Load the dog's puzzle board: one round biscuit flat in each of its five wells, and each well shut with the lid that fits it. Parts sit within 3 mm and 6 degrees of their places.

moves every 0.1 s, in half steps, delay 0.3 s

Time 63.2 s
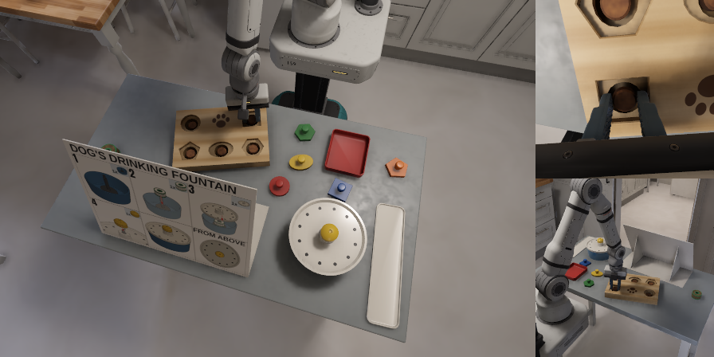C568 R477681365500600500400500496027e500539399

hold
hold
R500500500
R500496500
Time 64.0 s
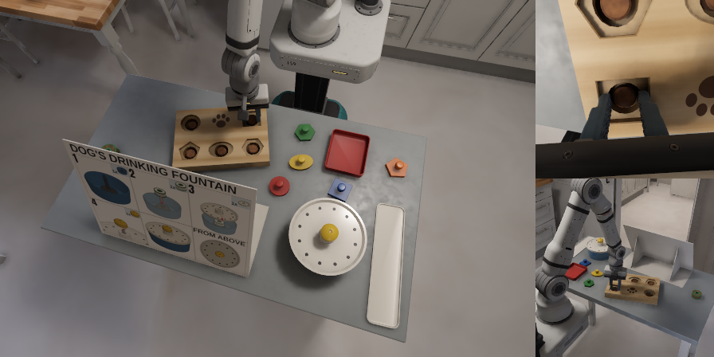C568 R477681365500600501400500496030e500539398

R429482496
R416488496
R409496495
R407500496
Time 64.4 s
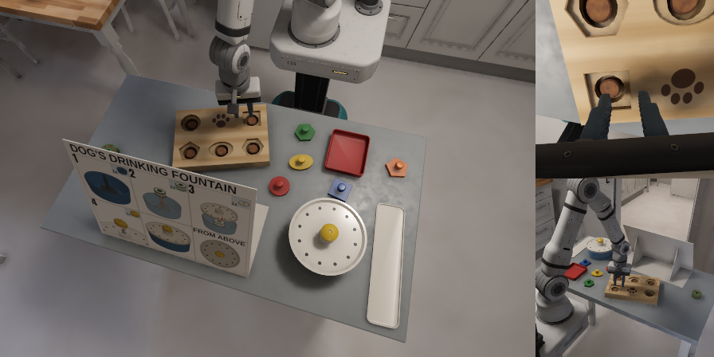C568 R470674365500600500400500496030e502536404

R407504496
R409506497
R418508497
R432508496
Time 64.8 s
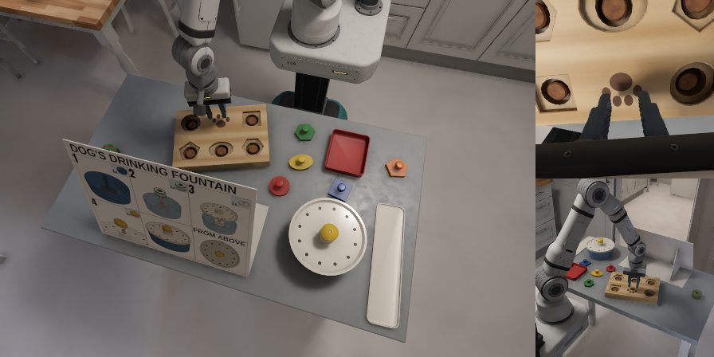C568 R450673364501600500400501496030e492540403

R451508497
R465506499
hold
R496500500498500501500
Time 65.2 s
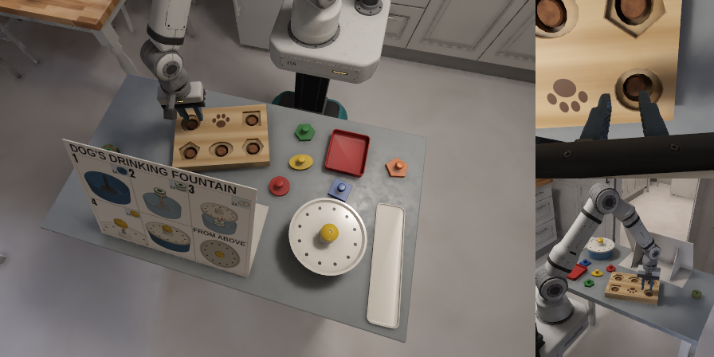C568 R434675364501600501400501496030e482545401

R500500500
hold
R500502500500500500470
R503512501
